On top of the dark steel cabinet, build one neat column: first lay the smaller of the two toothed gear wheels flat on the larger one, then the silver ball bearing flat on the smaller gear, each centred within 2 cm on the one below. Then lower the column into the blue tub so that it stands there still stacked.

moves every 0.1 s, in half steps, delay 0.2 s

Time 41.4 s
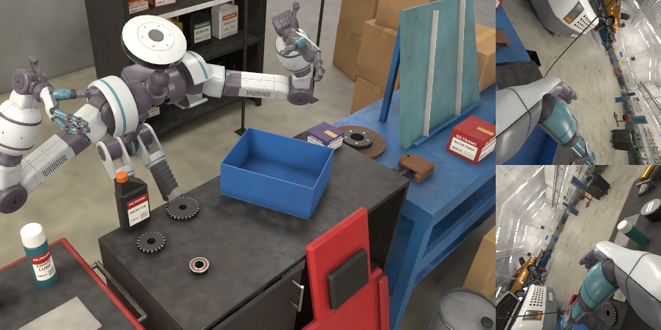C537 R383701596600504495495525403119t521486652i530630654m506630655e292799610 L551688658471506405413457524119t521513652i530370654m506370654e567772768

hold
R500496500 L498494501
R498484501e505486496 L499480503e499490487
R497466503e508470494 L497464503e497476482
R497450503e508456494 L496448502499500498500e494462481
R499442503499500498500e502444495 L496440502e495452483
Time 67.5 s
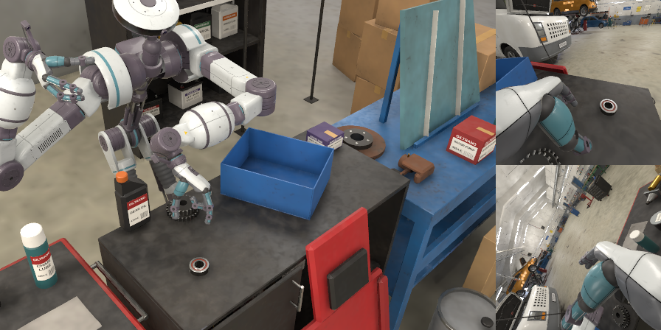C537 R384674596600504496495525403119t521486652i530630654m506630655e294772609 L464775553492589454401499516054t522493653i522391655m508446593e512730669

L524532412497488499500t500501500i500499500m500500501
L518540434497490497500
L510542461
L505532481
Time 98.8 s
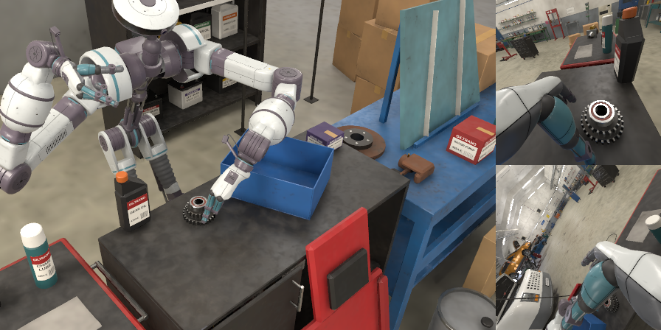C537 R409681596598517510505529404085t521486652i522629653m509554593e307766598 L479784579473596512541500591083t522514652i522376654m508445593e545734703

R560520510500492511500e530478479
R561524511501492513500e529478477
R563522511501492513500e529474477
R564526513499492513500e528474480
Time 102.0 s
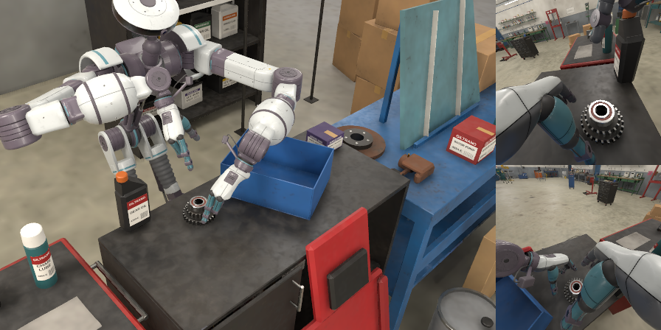C537 R461743600545589506492510401085t521486652i522629653m509554593e331708584 L479784579473595513541500591083t522514652i522376654m508445593e545734703

R483524479494506511500e496474506
R482524482496506510500e496478506
R482520482495506509500e494478507
R482518482497506508500e494482507
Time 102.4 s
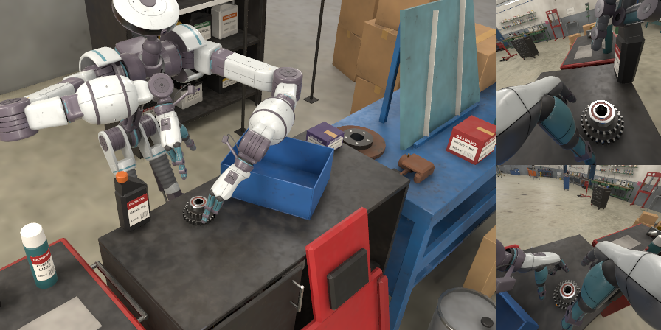C537 R457748595538593501488506401085t521486652i522629653m509554593e330703585 L479784579473596512541500591083t522514652i522376654m508445593e545733703

R484514483497504508500e494480507
R485514485497504508500e498484505
R486510486496504506500e496482506
R489510489498504505500e497488503
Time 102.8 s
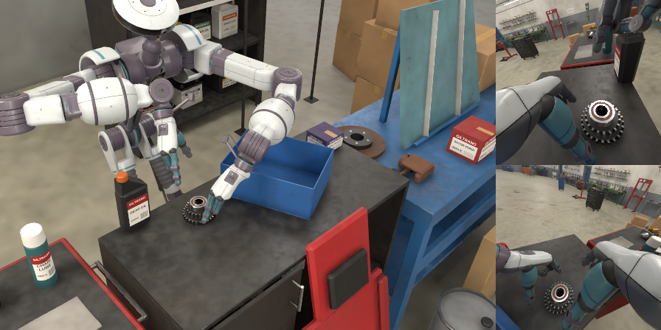C537 R454751592533594498484503401085t521486652i522629653m509554593e329701586 L479784579473595512541500591083t522514652i522376654m508445593e545733703

R490508491497502503500e495490504
R492506492497502503500
R493502494499502503500
hold
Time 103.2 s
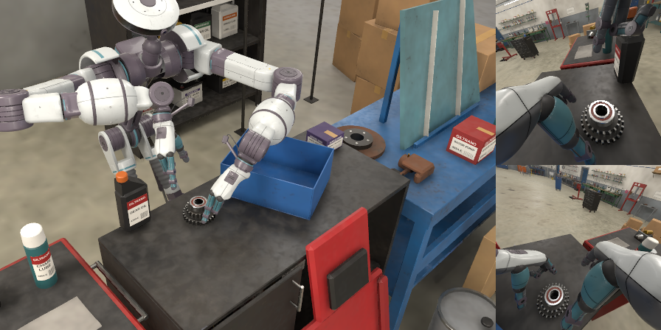C537 R451754589530595495482500402085t521486652i522629653m509554593e328698587 L479784579473595512541500591083t522514652i522376654m508445593e545733703

hold
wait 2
R500502500
hold
hold
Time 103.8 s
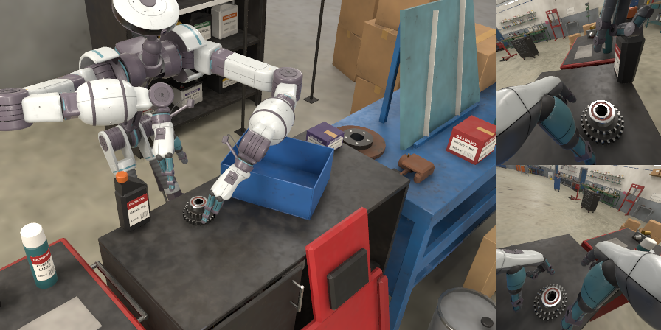C537 R450754588529596495481500402085t521486652i522629653m509554593e328698587 L479784579473596512541500591083t522514652i522376654m508445593e545733703

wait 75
R500502500i500497501 Lt499496501i499501500
R501518502t500504501i500489502 L498508501t499491501i499504500
R503542503t500507502i500489502 L496516502t500491501i500504500
R504574505500502500500t500508501i500492501e520520490 L494522502500502500500t500493501i500501499
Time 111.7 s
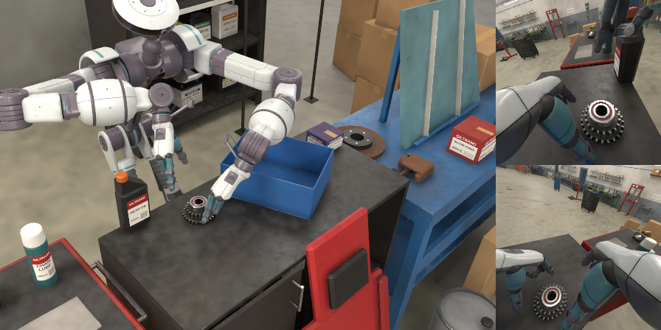C537 R450754588529596495481500402085t521486652i522629653m509554593e328698587 L479784579473596512541500591082t522513652i522377655m508445593e545733703

R507598506498504501500t500506500e528524484 L494522502t500495500i500497498
R509612507498504501500t500504500e535530481 L493524503500504500500t500497500i500496498
R509614507500504500500t500504500e540536481 L493526505500504500500i500495498
R512600504t500504501i500495501m500500499e536532483 L493524505t500495501i500497499m500500499
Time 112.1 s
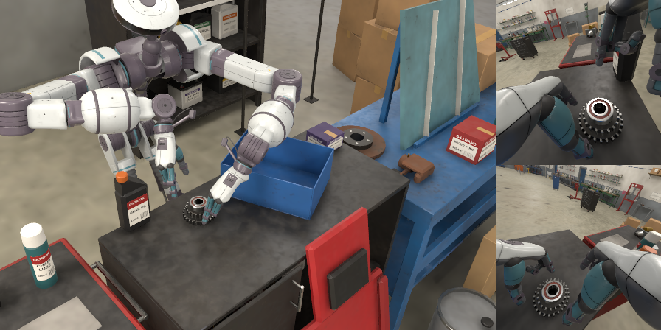C537 R451770589528596494480500402070t522495653i522618655m509554593e334703584 L478788580473596513542500591066t521502653i522386657m508445593e545736703

R515580500500502500500t500501500i499500500 L494518502500502500500t499500500i500491498
R514558498500502500500t500502500i500498500 L494516502t500501500i500494498
R513538499t500505500i500496500m500500498 L495514504500502500500
R507518497t500510501i501490501m500499496 L497508503m500500501
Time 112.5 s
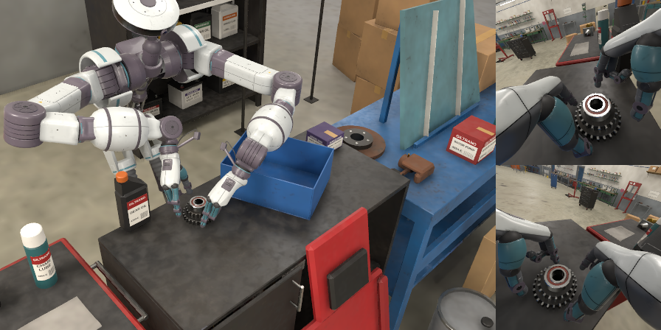C537 R454789590528596494478500402066t522498654i521616655m509554593e341709581 L477792580474596513544500590065t521500654i522383656m508445592e544739702

R504506498t500498500i500503500m500500501 Lt500499500
L500500500t500489501i500508501m500501498
Lt500501500i499500500m500501500
Rt500498499 Lt500499500i499500500
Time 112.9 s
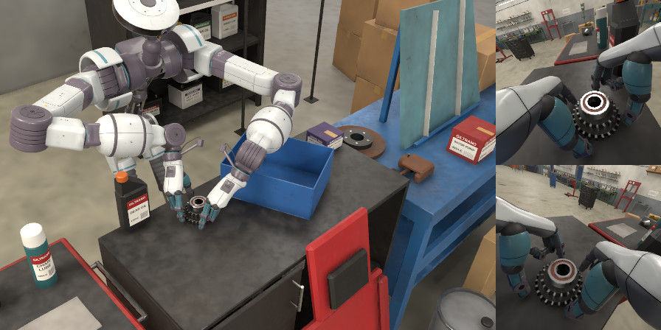C537 R456792590528596494478500403060t522503654i522613656m509554591e343710581 L476794581474596513545500589067t521501653i522381655m508445593e544739703

R500502500 Lt500506499i500498499m500500501
R500508500 Li500500499
R498512501497502499500
R498512501
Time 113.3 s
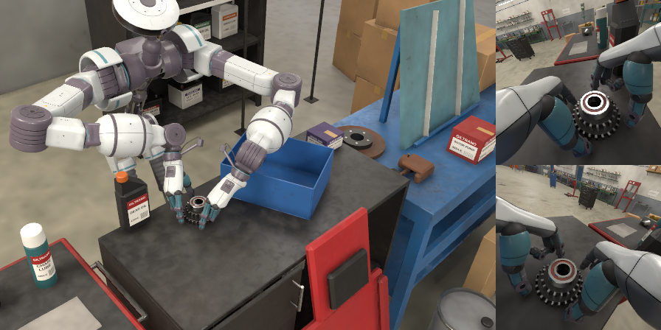C537 R456792590528596494478500403067t522499653i521617655m509554593e343710580 L477794581474596513545500589065t521500653i521383655m508446593e544739703

R500512500500500500500
R500512500
R500500500500500500500
hold
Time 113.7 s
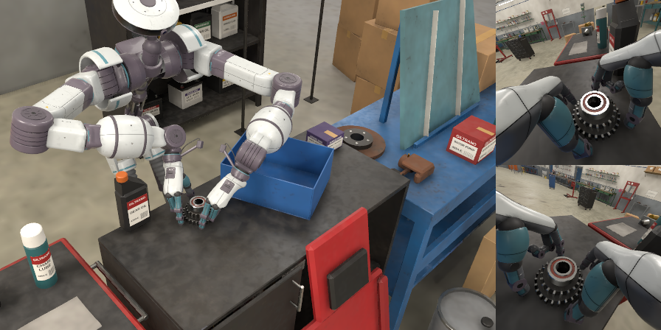C537 R455794590529596493477499403067t522499653i521617655m509554593e343711580 L476793581474596513545500589067t521501653i521383654m508446593e544739703

hold
hold
hold
hold
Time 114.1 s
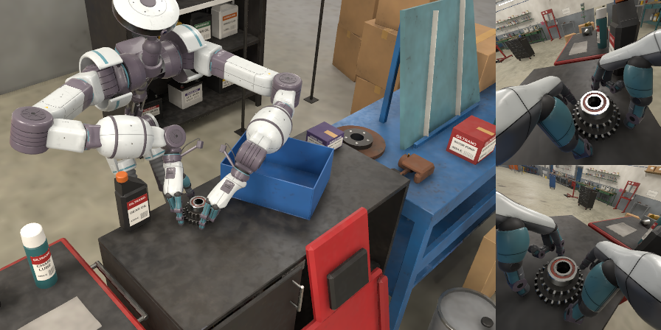C537 R455794590529596493477499403067t522499653i521618655m509554593e343711580 L477794581474596513545500589067t521501653i521383654m508446593e544739703

R507498501t500505500i500498499 L496500502t500496500i500504500
R512498502503500501500t500509500i500494499 L494500502t500492500i500508500
Rt500511500i500492500 Lt500489500i500510500
Rt500512500i500490500 Lt500489500i500511500
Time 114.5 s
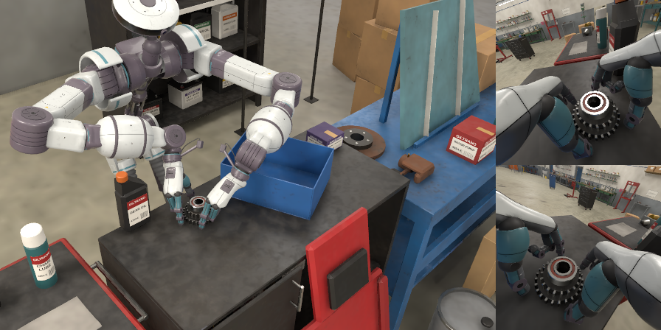C537 R456794590529595493477499403064t522501653i522616655m509554593e345711580 L476794581474596513545500589064t521500653i521385654m508446593e544739703

Rt500501500i500497500 Lt500499500i500503500
Rt501508501i501489501m500500498 L498500501t500494501i501510501m500500498
Rt502517500i502480500m500499496 Lt501484500i502519501m501501496
R503500501t502525498i502474499 Lt502477499i503526500
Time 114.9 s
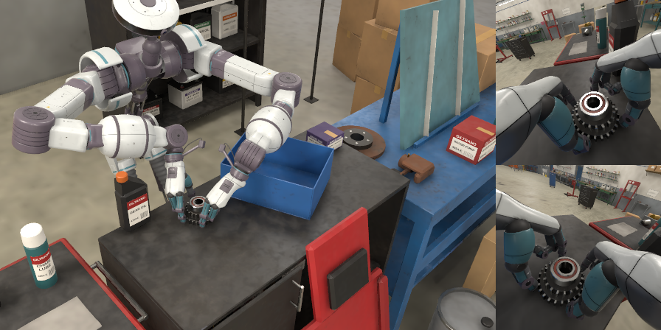C537 R457794590528596494477500403054t521508653i521610654m509554593e345711580 L476793581474596513545500589053t521491653i520390654m508446593e544739703

Rt503524498m500500496 L499502503i503524499m500500496
Rt505526497i503474497m500500496 Lt505477497i504526497m500500496
Rt507525497i504475497m500500496 L495502504500502500500t506477497m500500496
Rt507521498i503479498m500500496 Lt506477497m500500496
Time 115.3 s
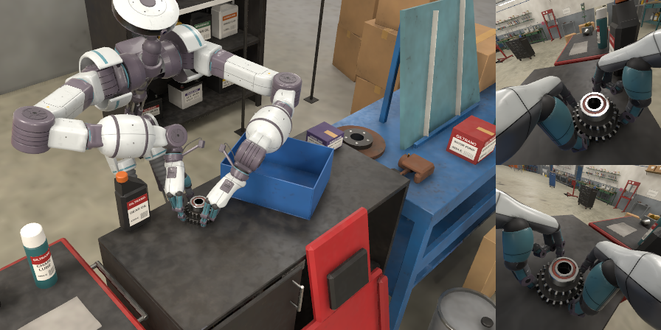C537 R456794590528596493477500403043t518515653i520603655m509554588e345711580 L476793581474596513545500590045t518487653i520395655m509447588e544739703

Rt506515499i502485499m500500496 Lt506478498i503523498m500500496
Rt507511500i502490500m500500496 Lt506482499i503520499m500500496
Rt507508500i501493500m500500496 L493502503t506485499i502517499m500500497
Rt507506500i501495500m500501497 Lt506486499i502515499m500499497
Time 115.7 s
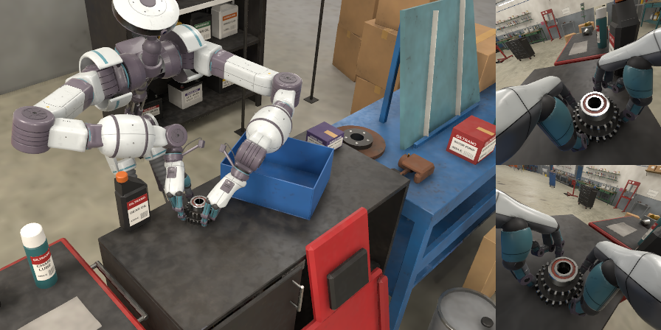C537 R456794590528596494477500403042t518516653i521601654m509554584e345711580 L477793581474596513545500589043t518485653i520396655m509446583e544739703

Rt506504500i501496500m500501499 Lt506488499i502514499
Rt506503500i501497500m500501502 Li502513500m500498498
Rt505502500i501498500m500500504 Lt507488500
Rt507508500i501493500m500500505 Lt507481499i503520499m500499500
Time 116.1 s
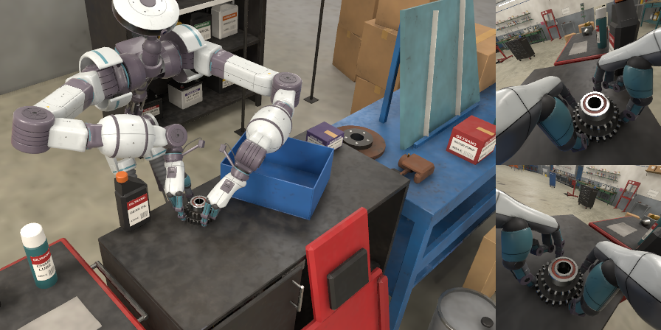C537 R456794590528596494477500403044t518515653i520602654m509555580e345711580 L477793581474596513545500589045t518486653i520396655m509445579e544739703

R507500497t508515499i502487499m500500502 L491502504t507477498i503523498
R509500496t508522498i503479498m500500499 L489502505t508474497i504527497
R509498496m500500497 L487502505
R511498495t509520499i503482499m500500496
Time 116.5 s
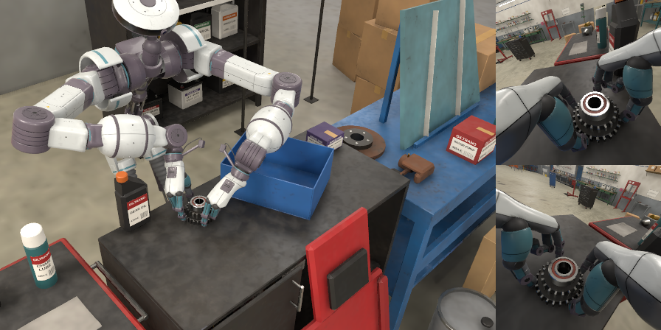C537 R456794590528596494477500403043t518515653i521601654m509555584e345711580 L477793581474596513545500589044t518485653i520396655m509444579e544739703

Rt509518499i502484499 L487502505
Rt505516499m500501498
Rt505515499i502486499 Lt505475497
Rt505514499i502487499m500501499
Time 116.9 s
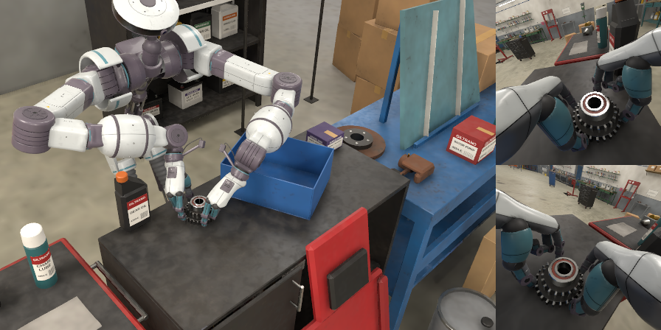C537 R456794590527596494477501403043t516515653i521601654m509556579e345711580 L477793581475596513544500590044t518485653i520396655m509444579e544739703

Rt505513499i502488499
hold
R510498498t506512500 L487502505
R510496498 L487500505
R510492498 L487496505
R510490498t506513500 L487492505
R510486498t506515499i502487499 L487488505
R508482499 L487486505
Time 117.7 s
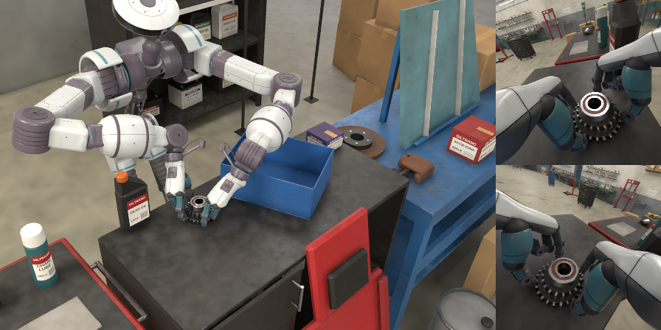C537 R457793590527596494476501403044t516514653i521601654m509556579e345711580 L477793581475596513544500590043t516484653i520397655m509444579e545739703

R508478499 L485482506t507478498i504524497
R508476499 L485480506t506480498i503521497
R507476497 L485480506t507482498i503519498
R507478497t508513500i502488500 L485482506t507484499i503517499
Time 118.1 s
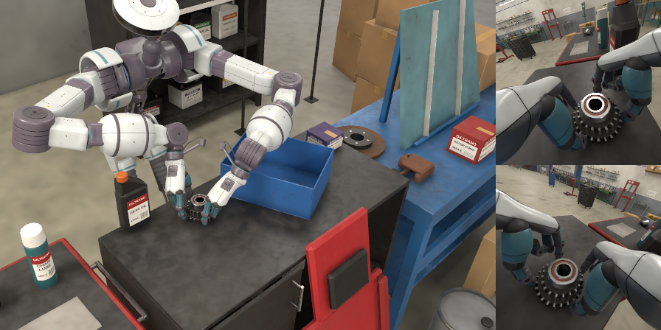C537 R457792590527596494476500403043t514515653i521601654m509556579e345710580 L477791581474596513544500590042t515484653i520399655m509444579e545738703

R507482497 L486484504t507486499i503515499
Ri502489500 L486486504t506487499i502514499
R508488499
R508490499t508513499i502490499 Lt507488499
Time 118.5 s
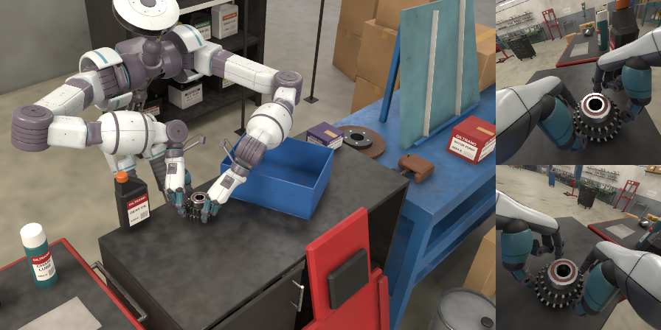C537 R457789590527596494476500403043t514514653i521600655m509556579e344709580 L477789581474596513544500590042t515484653i520398655m509444579e545737703

Rt508512499
hold
R507494497i502491500 L485498506
R507500497t508511500 L485502506
R508504499i502492500 L487506505
R508504499 L486508504
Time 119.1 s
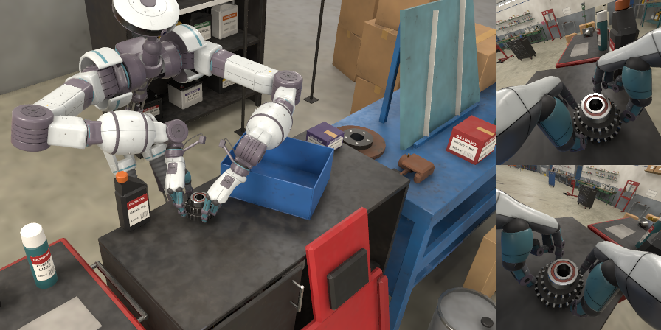C537 R457789590527596494476500403043t514514652i521600654m509556579e344709580 L477789581474596513544500590043t515485653i520399655m509444579e545737703

R508504499t508511500 L486508504e498500496
R507504497e504498498 L484506504
R507502497e503496501 L485502506
R508498499 L487500505
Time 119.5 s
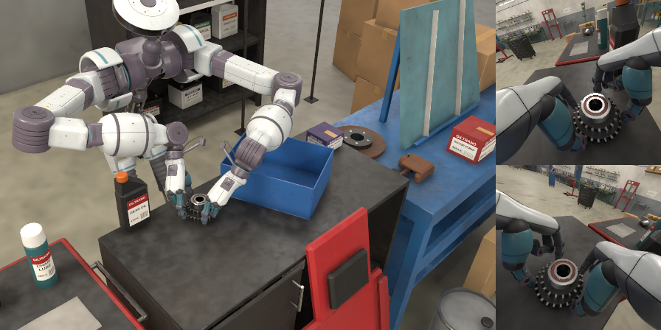C537 R457792590527596494476500403044t514514653i521600655m509556579e345711580 L477792581474596513544500590043t515485652i520399655m509444579e545738703

R508498499 L487502505
hold
Lt507486500i503515499
hold
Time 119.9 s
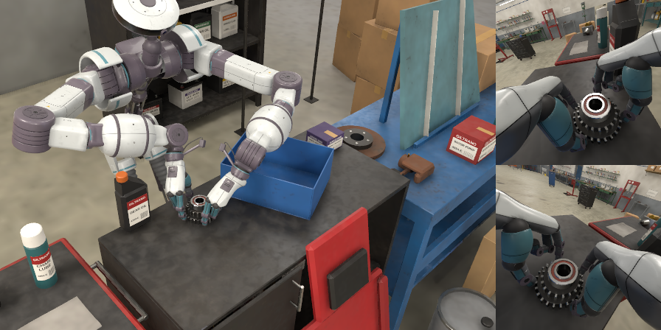C537 R457793590527596494477501403044t514514653i521600655m509556579e345710580 L477793581475596513544500590043t515485652i520399655m509444579e544738703

Rt507512500i502491499
Rt505509500i501493499 Lt505489500i502511500
Rt502503500i501498500 Lt502496500i501504500
Rt500499500i500500501 Lt500501500i500499500
Ri500500501
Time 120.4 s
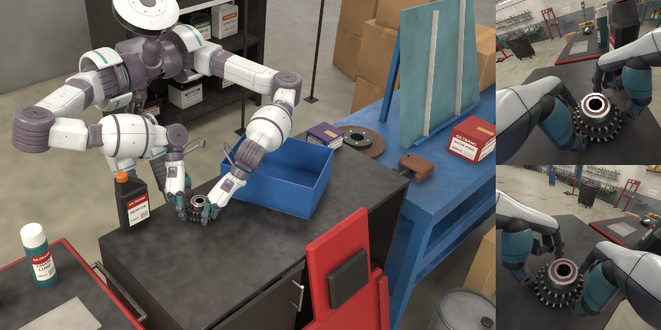C537 R457793590528596494477501403044t514514652i521600654m509556579e345710580 L477793581475596513544499590043t515485653i520398655m509444579e544738703

Rt502499500i500499500 Lt501501500
Rt503499500i501500499 Lt503501500i501501500
Rt503497500i500501499 L493500503t503502500i500499500
Rt506494501i501506500m500499504 Lt506507501i501495500m500501504
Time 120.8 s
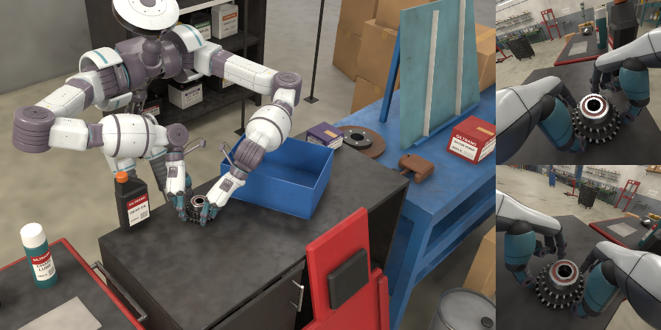C537 R457793590528596494477500403048t512511652i520603655m509556579e345710580 L476793581474596513545500589048t512488652i520395655m509444579e544738703

Rt508490501i501510500m500498508 Lt508510501i501491500m500500507
Rt509487501i502514500m500498509 Lt509513501i502488500m500500507
Rt510486500i501512500m500499509 Lt509515500i501489500m500500508
Rt506487500i500509500m500500506 Lt507516499i500492500m500501506
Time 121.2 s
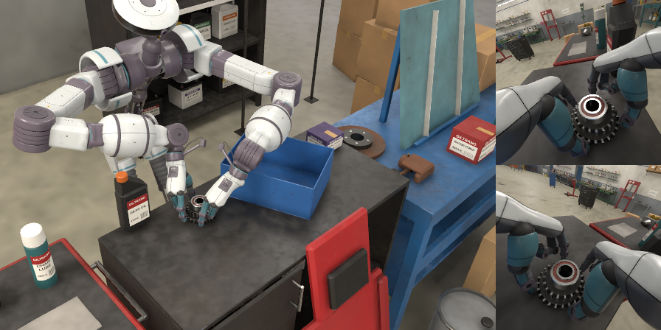C537 R458792590528596494477500403063t519501653i521614655m509554586e345710580 L475793582474596513545500589063t519498653i521385655m509445585e544738703

Rt500496500 Lt501505500m500501505
Rt497501500i500501500m500501502 Lt497498500i500499500m500500503
Rt497504500
Rm500500501
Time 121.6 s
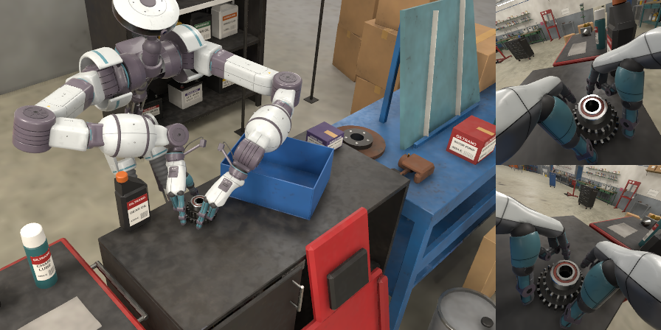C537 R458792590528596494477500403076t523492653i521623654m509554592e345710580 L475793581474596513545500589077t524509653i521377655m509446592e544738703

Lt499499500
R500500500499500498500
L501500502501500502500
R501502502499500498500 L499500503
R503502501499500498500 L499502503502500504500
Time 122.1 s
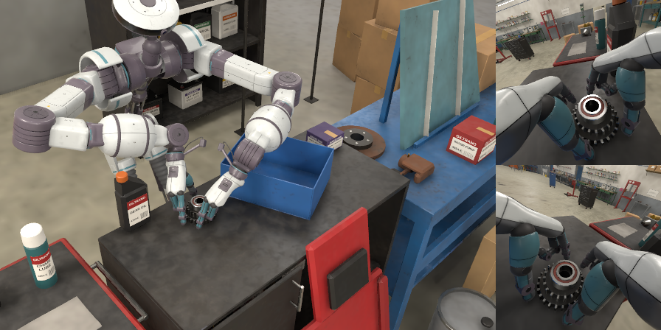C537 R458792590529596493477500403074t521494653i522622655m509554593e345710580 L475793581474596513545500589075t522507653i521378655m509445593e544738703

R503502501498500496500
R503502501 L499504503502500504500
R501504502498500496500 L499502503502500504500
R503502501498500496500 L497502503502500504500
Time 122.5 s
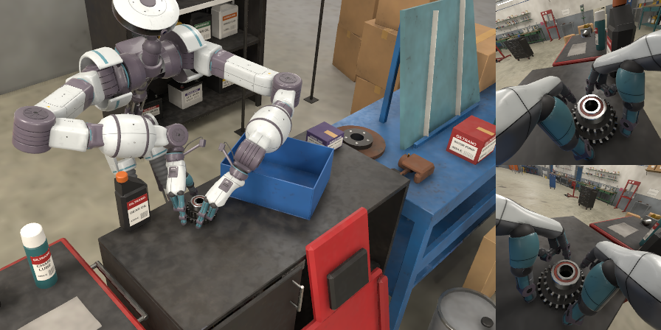C537 R458793590531595493477500403074t521494653i522622655m509554593e345711580 L475793582472595514545500589075t521506653i521378655m509445593e544740703

R503502501500500496500 L499500503502500504500
R503502501500500496500 L498500501502500504500
R501504502498500496500 L499502503
R501502502498500496500 L498502501501500502500
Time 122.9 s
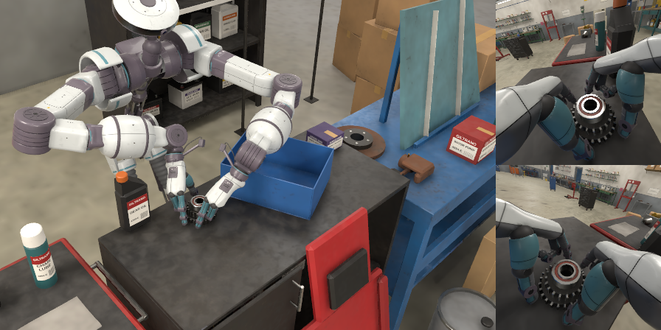C537 R459793590533594492477500403074t521494653i522622655m509554593e345712580 L474793583469594515545500589075t521506653i521378655m509445593e544741703

L499502503501500502500
hold
L500500500
hold
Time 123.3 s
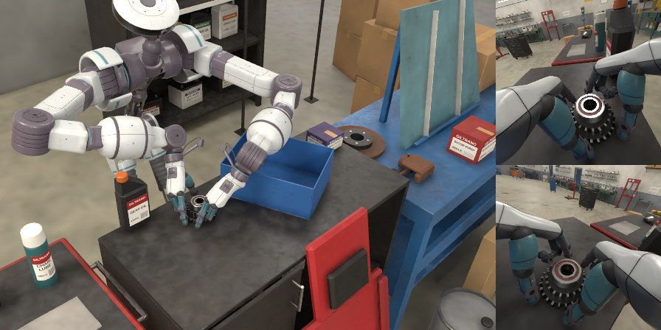C537 R459794590535593492477500403074t521494653i522622655m509554593e344712580 L474794583468594516545500589075t521506653i521378655m509445593e545742703

hold
R503500501500496500500t500505500i500496500 L503500503500496500500t500496500i500504500
R503500501500492500500t500508500i500493500 L505500507500494500500t500492500i500507500
R503500501t500511500i500490500 L505500507500494500500t500490500i500510500
Rt500511500i500490500 Lt500489500i500510500
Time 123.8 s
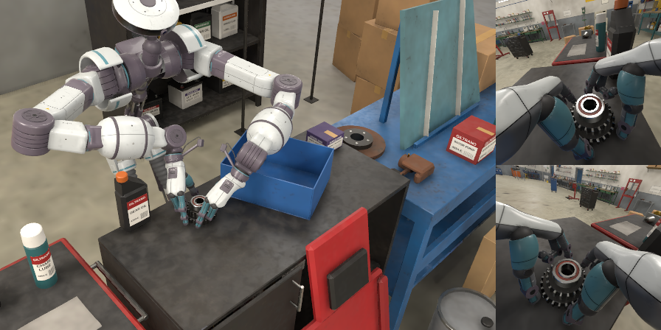C537 R459794591535593493480500402068t522498653i522618655m509554593e344713580 L475794583468593515543500590069t522503653i521382655m509445593e545742705

Rt500502500i500501500 L500500500t500498501i500503501
Rt500509501i500491501m500500498 Lt500490501i501511502m500500498
Rt501519501i501481502m500499496 Lt501480501i502521502m500501496
Rt501527500i502471501 Lt501474500i502527501
Rm500500496 Lm500500496
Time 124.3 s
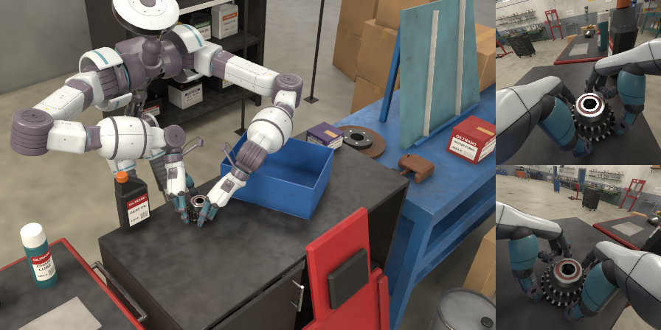C537 R459794591535593493480500402061t521503653i521616654m509554592e343713580 L475794584468593515542500591062t521497654i521384655m509445592e546741705

Rt502526499i503473500m500500496 Lm500500496
Rm500500496 Lm500500496
Rm500500496 Lm500500496
Rm500500496
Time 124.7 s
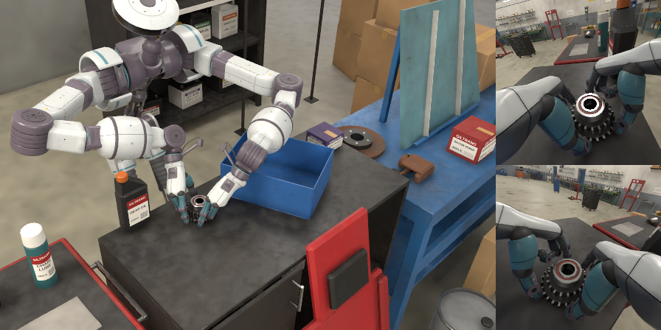C537 R459794591535593493480500402059t521504653i521614655m509554587e343713580 L475794584467593515542500591060t521496654i521385655m509446586e546741705

Lm500500496
Rm500500496
Lt502476499m500500497
Lm500499498
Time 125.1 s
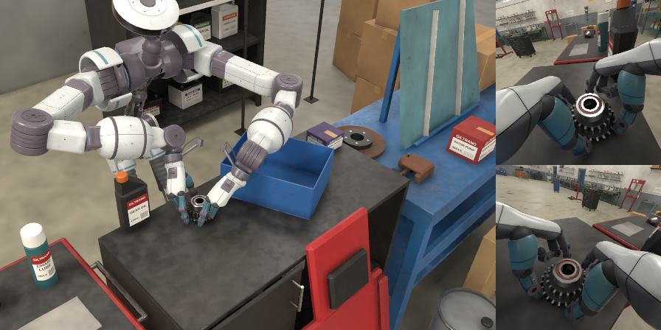C537 R459794591535593493480500402059t521504653i521614655m509554582e343713580 L475794584468593515542500591060t521496654i521385655m509446582e546741705

Rm500502498 L499500503500498500500
R506500500500504500500 L495500504500496500500
R508500499500506500500 L493500505500494500500
R511500500500508500500 L492502506500494500500
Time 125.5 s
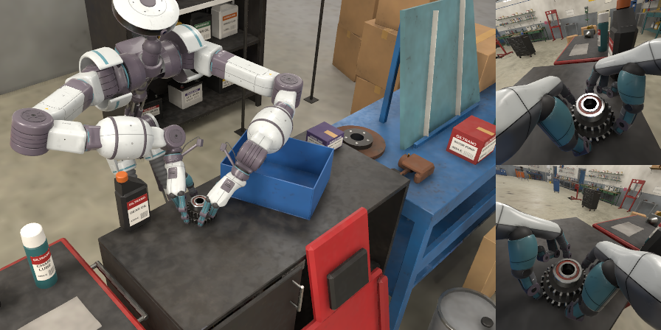C537 R459794591535593493480500402060t521504653i521614655m509555579e344713580 L475794584467593514541500591060t520496653i521385655m509445579e546741706

R510502498 L492502506500494500500t506476500i503526500m500499499
Rt507526500
R508502499 Lt509476500
R506502500497502499500t510526500i503473500 L493502503
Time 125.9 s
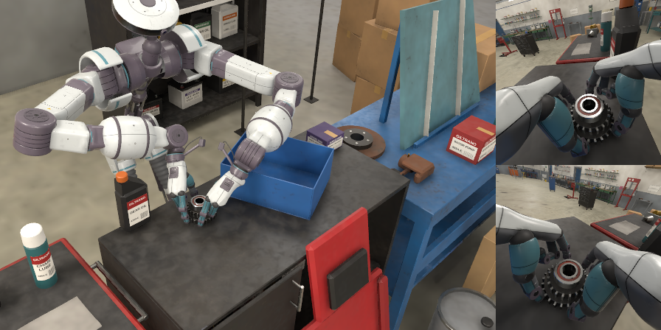C537 R460793590535594492476501403060t516504653i520614655m509556578e346712580 L474794584467594513538500593061t516496653i520385655m509444579e546740706

hold
Lt511476500
hold
Rt511526500
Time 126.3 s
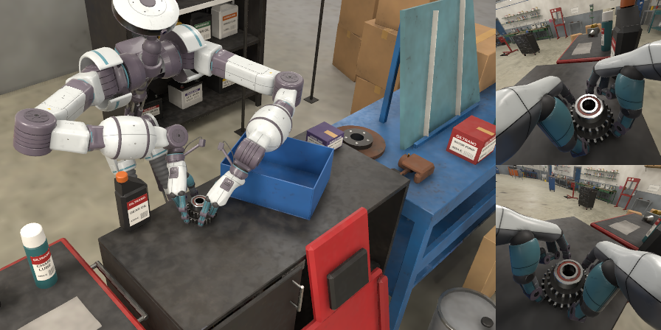C537 R460793591535593492476501403060t516504653i520614655m509556578e346713580 L474794584467594513538500593061t517496653i520385655m509444578e546740706

R508500499498500501500 L491502504501500502500
R510500498 L489500505501502502500
R510498498t512526500i502473500 L489498505
R510494498497500499500 L489494505t512475500i503525500
R510490498t506526499i504474500 L491490504
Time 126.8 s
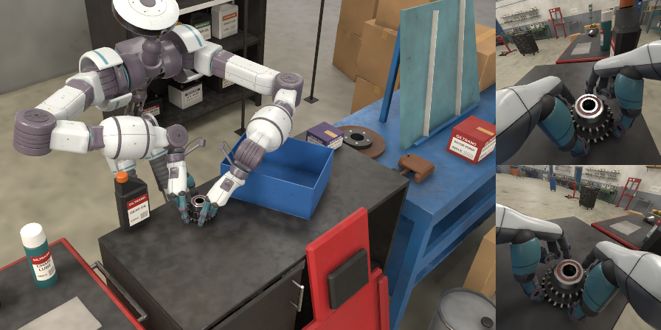C537 R460793590534594493477501403060t516504653i519614655m509556578e346712580 L474794584467593514539500592061t516496653i519385654m509444578e546740706

R508486499 L489486505
R508482499 L489482505
R506480500 L489480505
R506480500t510526500 L489480505
